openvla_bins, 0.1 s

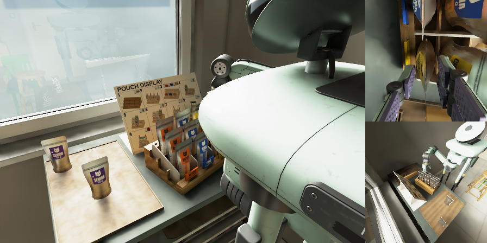R 134 29 870, 0 88 47, -70 -34 63, 31. Base. Camera 585, 0 -88 -48

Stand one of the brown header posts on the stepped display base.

128 127 127 128 128 128 65 128 128 128
